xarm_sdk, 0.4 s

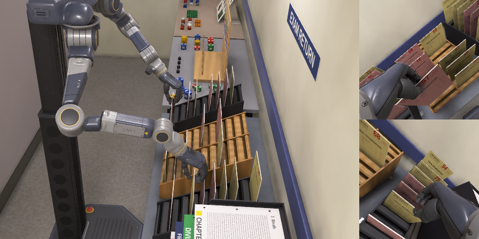R 490 -384 1000, 0 0 -100, 99 10 0, 14, tips 15 32 124, 21 61 125, 4 61 125, -12 62 122, -28 64 109. L 382 111 1021, 1 -11 -99, -98 18 -3, 0, tips 15 -40 124, 21 -54 126, 5 -52 123, -13 -49 121, -28 -51 110. Base. Camera 471 -1627 2014, -3 85 -53, 100 5 3
right.set_servo_cartesian([490.4, -384.3, 1000.4, -179.8, -0.1, 95.9])
right.set_gripper_position(121)
right.move_thumb(14.9, 32.2, 124.0)
right.move_index(21.1, 60.9, 125.2)
right.move_middle(3.6, 60.7, 124.6)
right.move_ring(-12.5, 61.9, 121.7)
right.move_little(-27.9, 64.1, 109.1)
left.set_servo_cartesian([382.3, 111.3, 1021.2, -178.5, -6.3, -100.5])
left.set_gripper_position(0)
left.move_thumb(15.3, -40.2, 123.9)
left.move_index(21.4, -54.4, 125.8)
left.move_middle(4.5, -52.1, 123.5)
left.move_ring(-12.8, -48.8, 121.2)
left.move_little(-27.6, -51.1, 109.6)
base.move(0.0, 0.0, 0.0)

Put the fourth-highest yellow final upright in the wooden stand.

right.set_servo_cartesian([490.8, -384.3, 1000.5, -179.8, -0.1, 95.9])
right.move_thumb(15.0, 32.3, 124.0)
right.move_index(21.1, 61.0, 125.2)
right.move_middle(3.6, 60.0, 124.5)
right.move_ring(-13.0, 61.9, 122.0)
right.move_little(-27.9, 64.2, 109.1)
left.set_servo_cartesian([376.1, 110.9, 1011.8, -178.9, -6.5, -100.5])
left.move_thumb(15.2, -49.3, 120.9)
left.move_index(20.1, -48.4, 123.5)
left.move_middle(4.6, -50.2, 122.4)
left.move_ring(-12.5, -47.4, 120.5)
left.move_little(-27.5, -51.0, 109.6)
